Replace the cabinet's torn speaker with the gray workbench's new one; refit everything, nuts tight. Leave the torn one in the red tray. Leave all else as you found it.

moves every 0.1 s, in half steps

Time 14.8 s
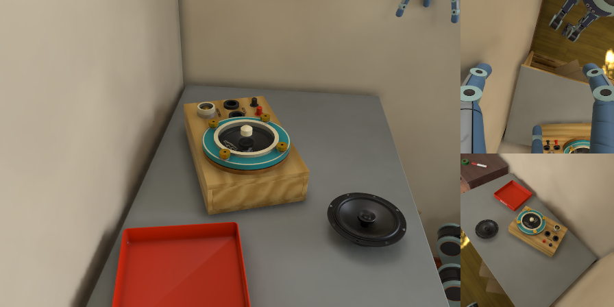C535 R643593560500600500465500406142t500418647i571541647m429541647e708528504

hold
R500496500
R500482500e500484500
R500466500e500466500
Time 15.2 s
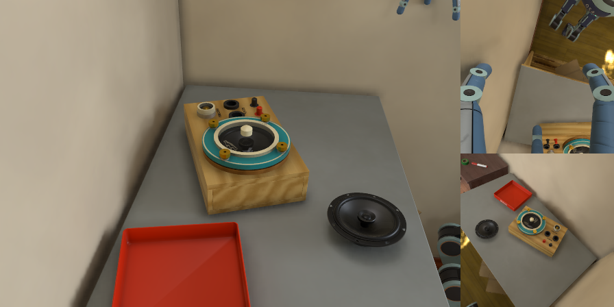C535 R643590560500600500465500406142t500418647i571541647m429541647e708527504

R498454500e500456500
R496448500500500500500e500456500
R498450500e500456500
R500456500e502456500
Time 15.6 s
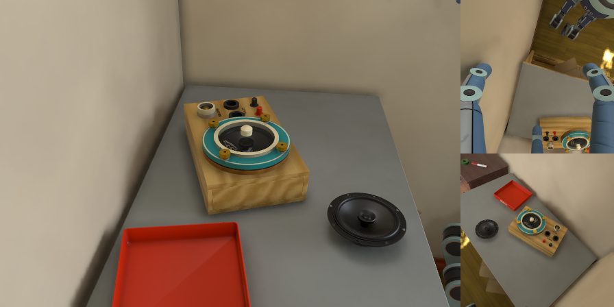C535 R643579560500600500465500406142t500418647i571541647m429541647e708517504

R500460502e502454500
R500460502e502452500
R498460500500500500500e502452500
R498464500e502452500
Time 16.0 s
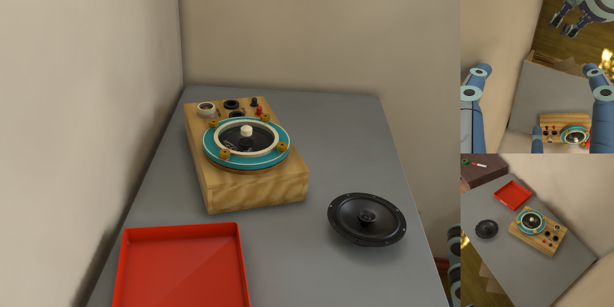C535 R643569560499600500465500406142t500418647i571541647m429541647e708507504

R500470500e502452502
R502484500e502460502
R502498500
hold
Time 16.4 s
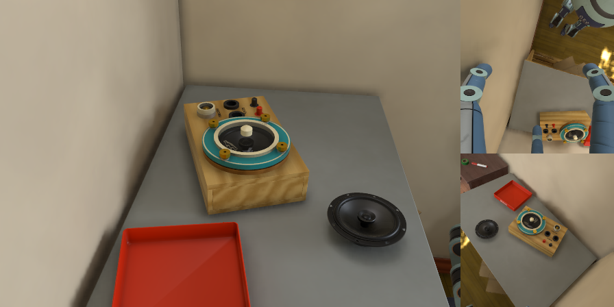C535 R642567561500600500465500406142t500419647i571541647m429541647e709498504

hold
R504494498500500500500
hold
R492502499t500508500i493496500m507496500
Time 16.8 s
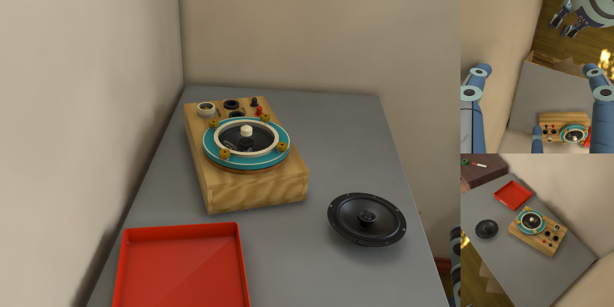C535 R643567560500600500465500406142t500419647i570541647m430541647e709499504

R483508491t500512500i490494500m510494500
R468518481t500511500i490495500m510495500
R447534466t500508499i491495499m509495499
R428546456t500506500i491495500m509495500
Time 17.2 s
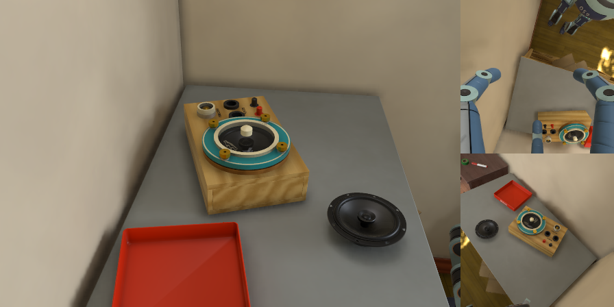C535 R634573555500600500465500406116t500433647i557533647m443533647e705500506

R418556451500502500500t500505500i491494500m509494500
R415562449t500506500i490494500m510494500
R417566449t500507500i490494500m510494500
R417568449t500508500i490494500m510494500
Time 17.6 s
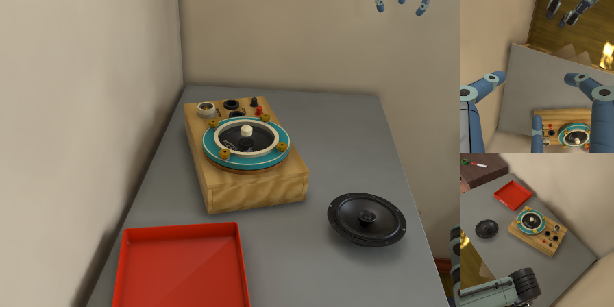C535 R616587544501600500464501407093t500441647i545526647m455526647e693503509

R418572451t500508500i490494500m510494500
R420574453498502502500t500508500i490494500m510494500
R420578453t500508500i489494500m511494500
R424578454500502502500t500508500i489494500m511494500
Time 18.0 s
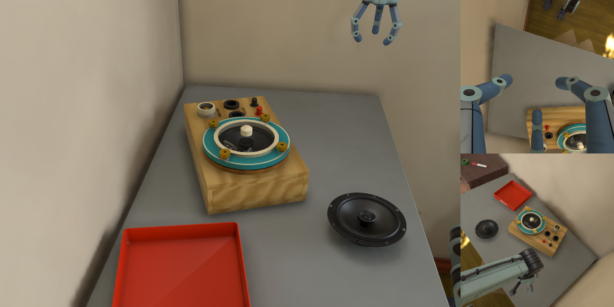C535 R598603533501600500464500407067t500451647i533519647m467519647e677510511

R432572460t500511500i495497500m505497500
R445562467t500512500i495497500m505497500
R460546477t500512500
R475528486t500502499i496498499m504498499
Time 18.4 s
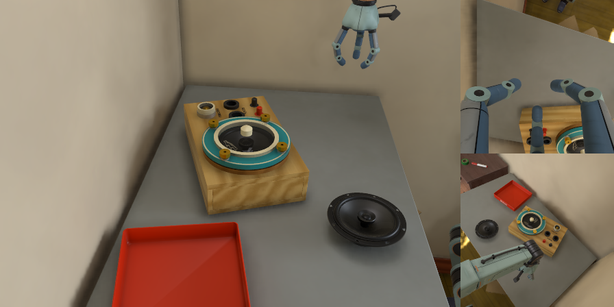C535 R587616526501600500463501407049t500465647i527515647m473515647e664518510

Rt500511497i484491494m516491494
Rt500503500i498499500m502499500
Rt500510498i490494496m510494496
Rt500500501i507504502m493504502
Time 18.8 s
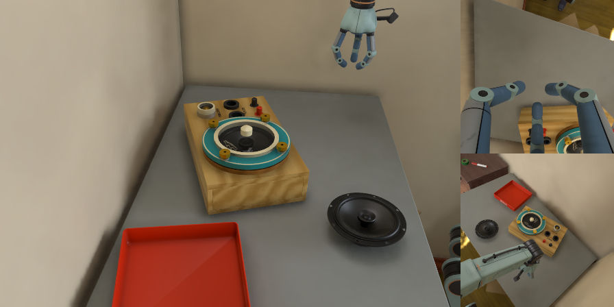C535 R586616526500600500463500407030t500473645i518510644m482510644e663519510

Rt500499501
R500500500 B502503500
Ri504502501m496502501 B505507501
B509511502
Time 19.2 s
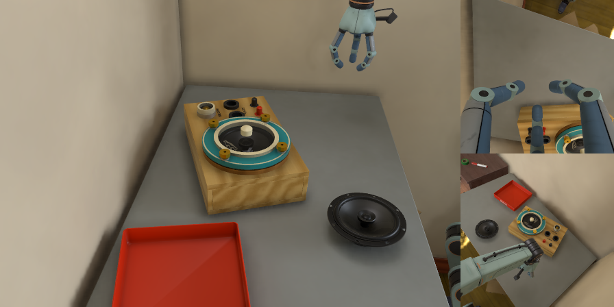C535 R584616525500600500463500407043t500470646i525515646m475515646e662519509

B512515502
B515520502
B517523502
B520526503
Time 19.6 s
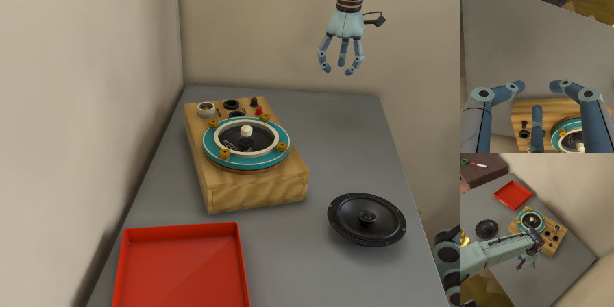C535 R575616517500600500464500407044t500470646i526515646m474515646e653519503

B523529504
B524532504
B526534504
B527535504
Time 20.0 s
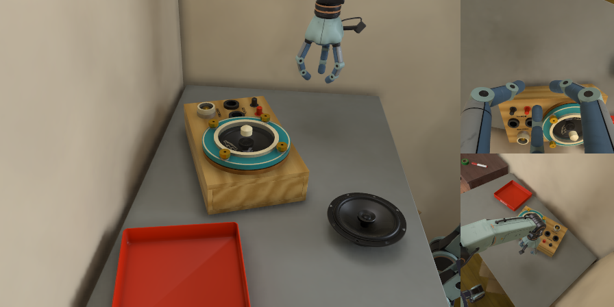C535 R559616506500600500465500406044t500470646i526515646m474515646e638519493

B528537504
B528538505
B528538505
B528537504
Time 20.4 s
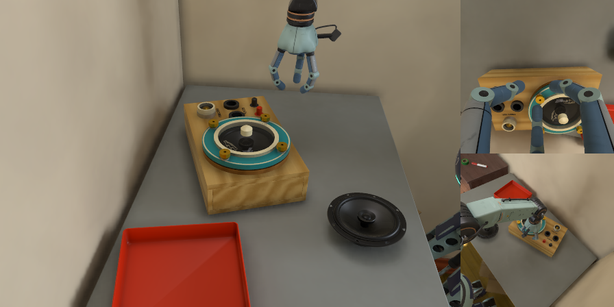C535 R541617492500600500466500406044t500470646i526515646m474515646e621519480

B527535504
B527534504
B525533504
B523531504
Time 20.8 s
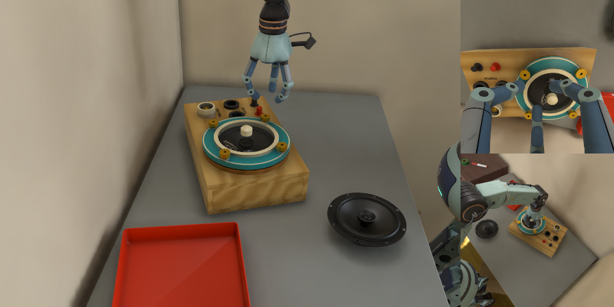C535 R525617480501600500468500405044t500470646i526515646m474515646e605519469

B521529504
B519525503
B516521502
B514517502
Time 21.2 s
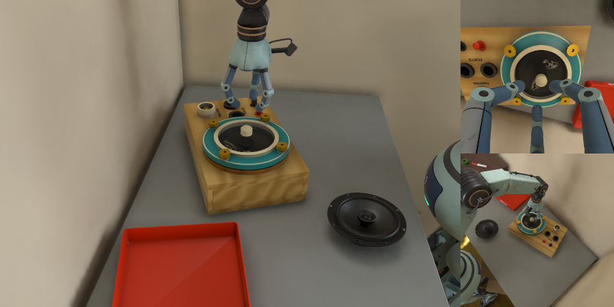C535 R514617471501600500468500405044t500470646i526515646m474515646e593519460

B511514502
B508510501
B504505500
hold
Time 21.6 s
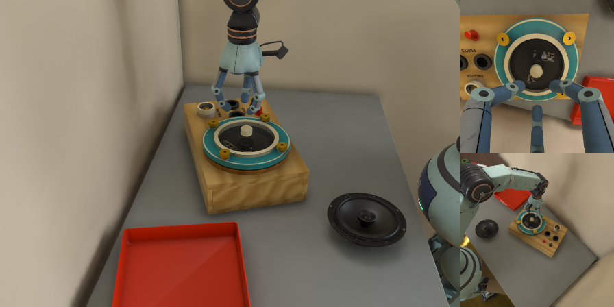C535 R510617467501600500469500405044t500470646i526515646m474515646e589519456

hold
hold
hold
hold
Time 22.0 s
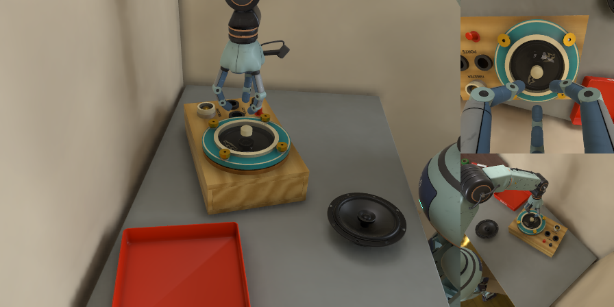C535 R511616468500600500469500405044t500470646i526515646m474515646e589519456

hold
hold
R508508502500502500500
R514518504500506500500
R516530506500508500500
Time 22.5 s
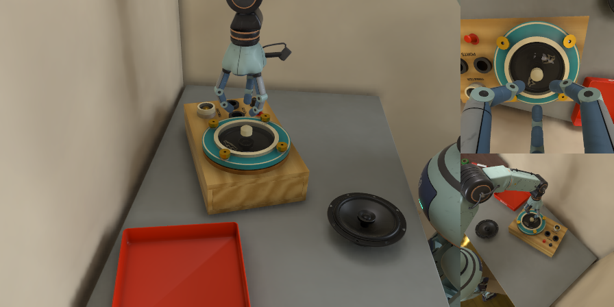C535 R512618468500600500467500406044t500470646i526515646m474515646e589518456

R514536506500510500500
R508534504500508500500
R502524502500506500500
R500512500
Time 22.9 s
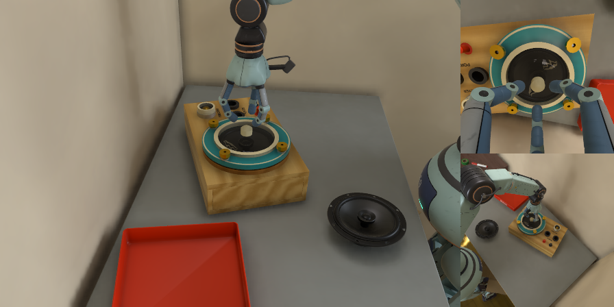C535 R514625469500600500461500408044t500470646i526515646m474515646e588520457

hold
hold
R500514500
R500526500
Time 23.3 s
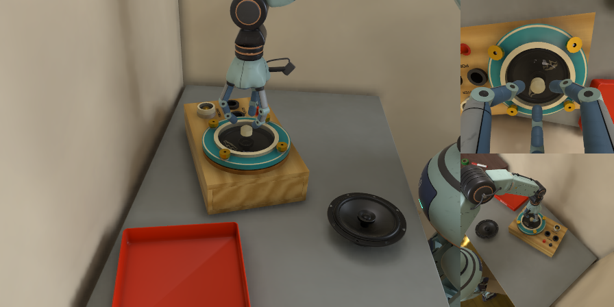C535 R514627469500600500461500408044t500470646i526515646m474515646e587520457

R500528500
R500524498
R500514498
R500506500
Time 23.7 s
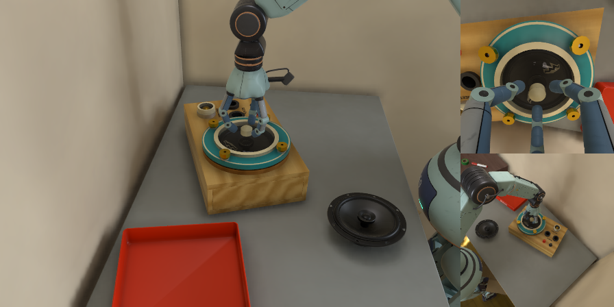C535 R514632469500600500461500408044t500470646i526515646m474515646e585522457

hold
hold
Rt500505500i496498500m504498500
hold
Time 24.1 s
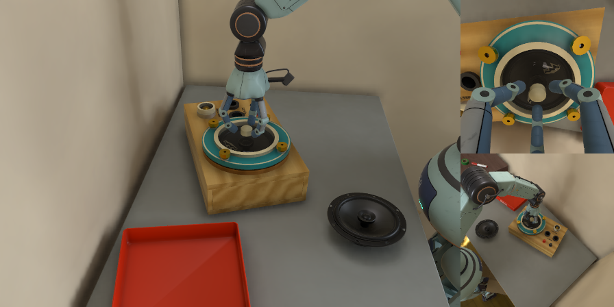C535 R514632469500600500461500408040t500473646i524514646m476514646e585522458

Rt500505500
Rt500505500i496498500m504498500
Rt500505500
Rt500505500i496498500m504498500
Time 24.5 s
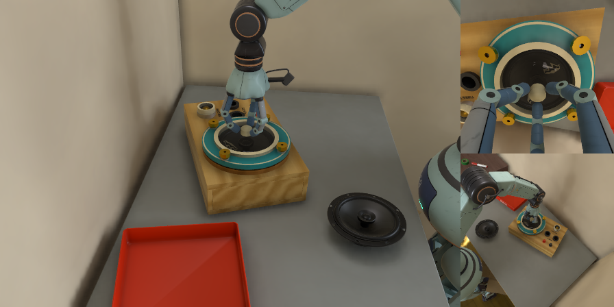C535 R514632469500600500461500408029t500479646i520512646m480512646e585522458

Rt500505500i496498500m504498500
Rt500505500i496498500m504498500
Rt500499500i496498500m501499500
Rt500506497i494496497m506496497
Rt500517492i481489489m519488489
Rt500526485i471483478m530483478
Rt500528483i468482475m533481475
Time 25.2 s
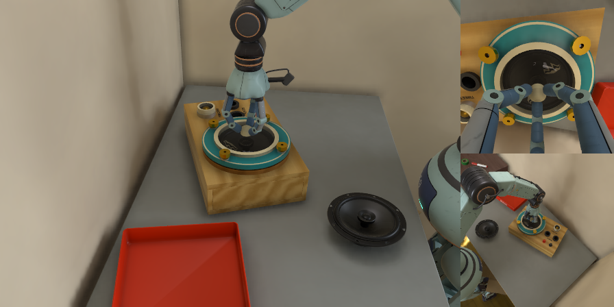C535 R514632469500600500461500408020t500483646i515509645m484509645e585522458

Ri469482476
Rm532482476
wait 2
R500494500
R500490500
R500486500t500525485i472483478m530482477
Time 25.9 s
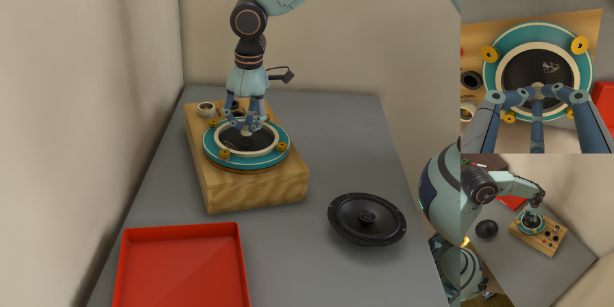C535 R514630469500600500461500408013t500488644i514508645m486508645e586521457

R500488500t500520488i472484479m528484479
R500488500
R500488500t500521487i471484477m529483477
hold
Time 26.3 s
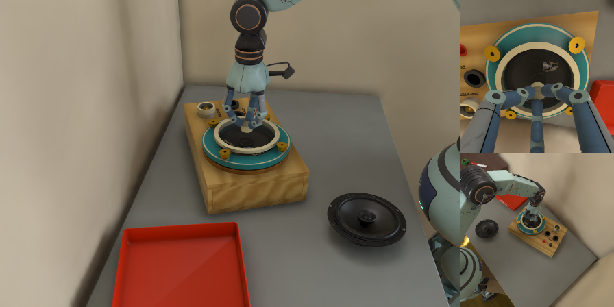C535 R514628469500600500461500408013t500488644i514508645m486508645e587521457

hold
hold
R506486508500504500500t500518489i475486481m525486481
R515472520500510500500t500515491i477487484m523487484
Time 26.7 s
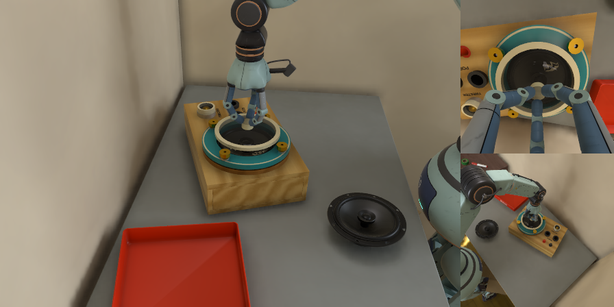C535 R515626470500600500459500409013t500488644i514508645m486508645e588520457

R533470543500516500500t500514492i480489486m521488486
R554476567500520500500t500512493i481489488m519489488
R566482582500524500500t500511494i482490489m518490489
R572486592500526500500i483491489m517491489
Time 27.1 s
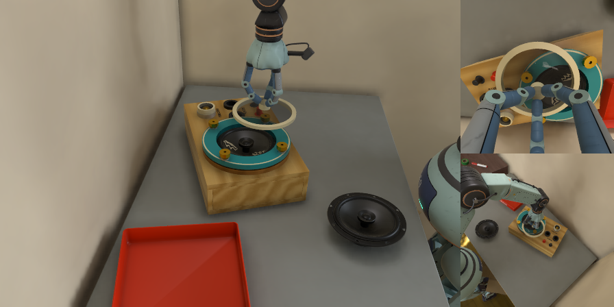C535 R527621486500600500444500417013t500488644i514508645m486508645e596514462

R574490594500526500500t500510495i484491490m516491490
R572494592500526500500
R572500592502526498500
R572508592502526498500i485492491m515492491
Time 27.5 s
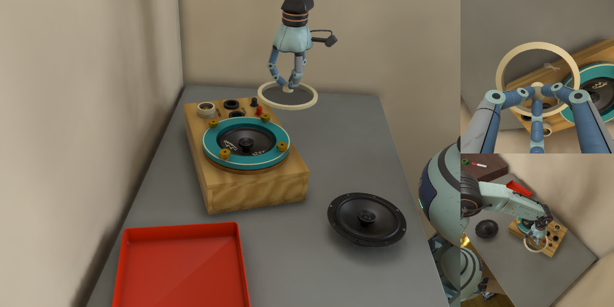C535 R544621506500600500429500430014t500487644i514507645m486508645e605511468

R572522590500526498500
R566538584500526498500t500509495
R556562573502526500500
R548586559502528500500
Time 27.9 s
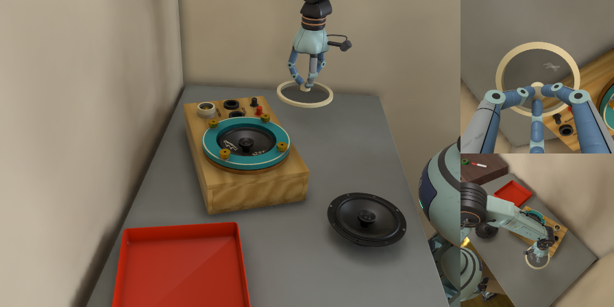C535 R558631523499600499416499446014t500488644i514508645m486508645e607513477

R531604537502526498500
R514608518502524498500
R506594506502522500500
R502576502502518500500
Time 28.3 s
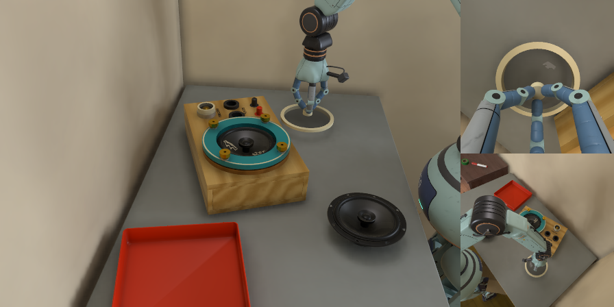C535 R561653528500600500408500462014t500488644i514508645m486508645e599522488

R502550498500510500500
R500530498
R500514500
hold
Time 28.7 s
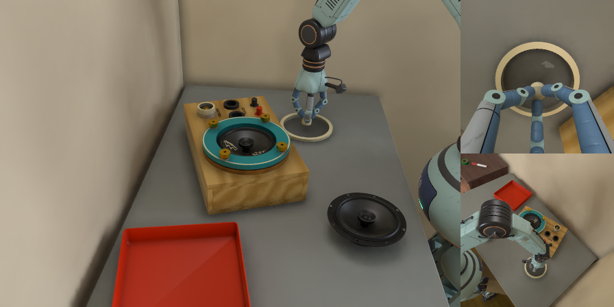C535 R561659527500600500407500464014t500488644i514508645m486508645e596527491

hold
R500502500
R500506500
R500500500
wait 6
R500500500500502500500t500506497i489494494m511494494
Rt500497500i498499498m502499498
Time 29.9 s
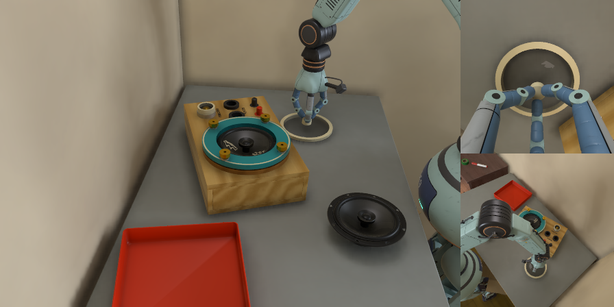C535 R561659527500600500406500465014t500488644i514508645m486508645e596527491

R500498500t500490502i506504501m494504501
R500482500t500488503i508505502m493505502
R498466498500506500500t500490502m493505502
R492452488500542500500t500496501m496502501
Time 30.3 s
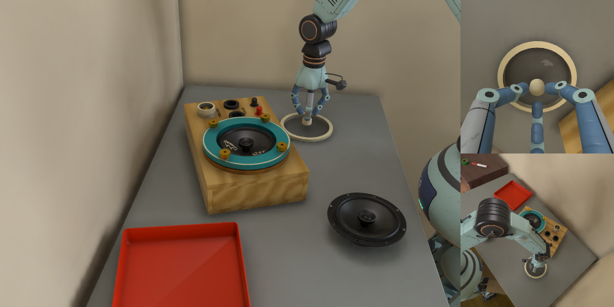C535 R561655527500600500406500467031t500476646i520511646m480512646e598524490

R481446478500580500500i501501500
R473444473500600500500
R471448469500606500500
R471450467500608500500
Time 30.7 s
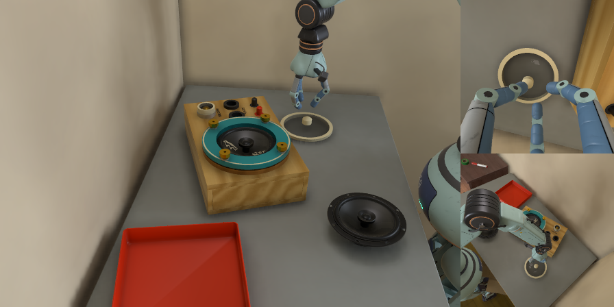C535 R556643521500600500407500536034t500475647i521512646m479512646e600518482

R471452467500606500500
R469452465500606500500
R467454463498608500500
R463458461498610500500
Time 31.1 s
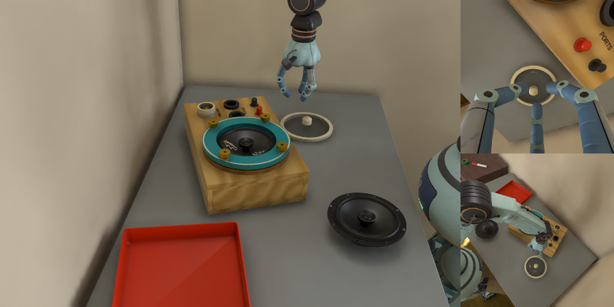C535 R549632514500600500462500593034t500475647i521512646m479512646e602514475

R461464459500610500500
R459476453500610500500
R459490451500608502500
R455500449500610502500
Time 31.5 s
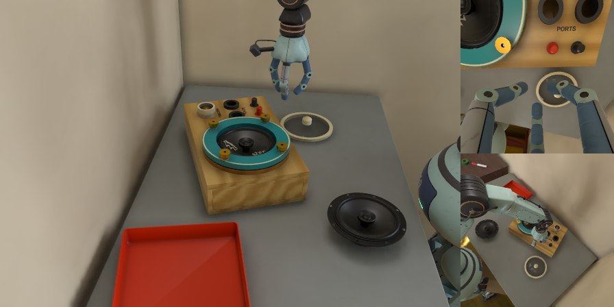C535 R540627504500600500542500591034t500475647i521512646m479512646e601513470

R453506449500610500500
R457510451498608500500
R459512453500604502500
R465512459500588500500
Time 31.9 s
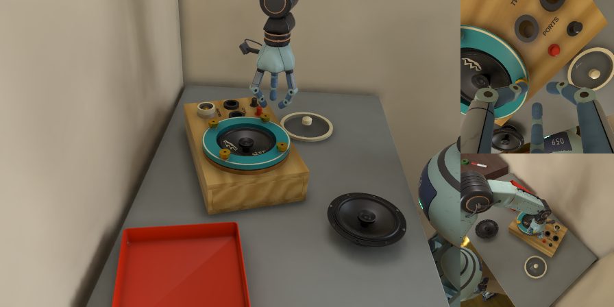C535 R530629493500600500595500531034t500475647i521512646m479512646e595516466

R473510469500566500500
R486506484500536500500
hold
R500500500498502502500
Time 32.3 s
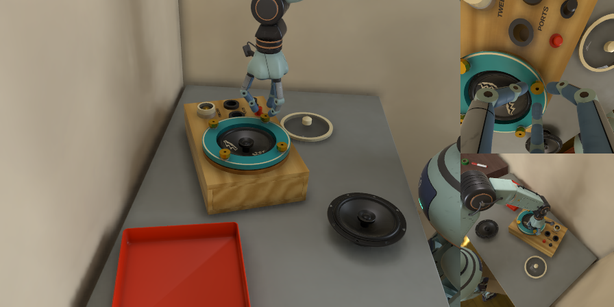C535 R526630489501600500600499500034t500475647i521512646m479512646e593518465

hold
R500500500500500500500
hold
hold
R502514500500506500500
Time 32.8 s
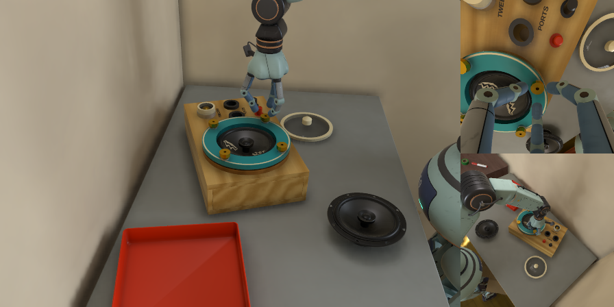C535 R526630489500600500600500500034t500475647i521512646m479512646e593517465

R502526498500514500500
R500532498500518500500
R500528498500516500500
R500516500
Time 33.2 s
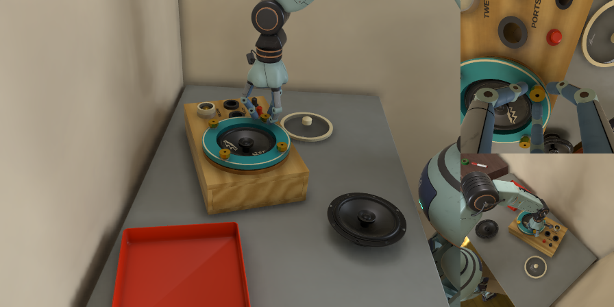C535 R526636488500600500599500489034t500475647i521512646m479512646e590520466

R502504500500502500500
hold
R500500500
Rt500505500i496498500m504498500
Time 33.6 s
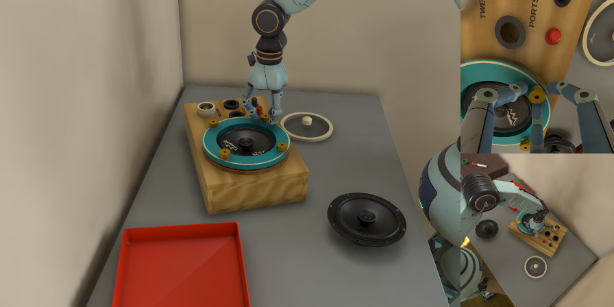C535 R527637488500600500599500488033t500475647i521512646m479512646e590520466

hold
R500500500500498500500t500505500i496498500m504498500
R500500500500492500500t500505500i496498500m504498500
R500500500500482500500t500505500i496498500m504498500
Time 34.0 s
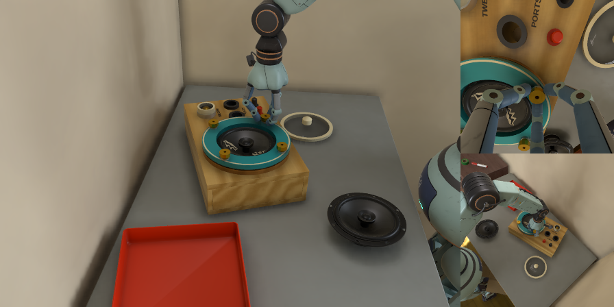C535 R527637488500600500600500492022t500481647i517510647m483510647e590520466

R500500500500444500500t500500499i499499500m504498500
R500500500500404500500t500502499m501500500
R500500500500386500500t500507497i494495497m506496497
R500500500500382500500t500512495i487492493m512493493
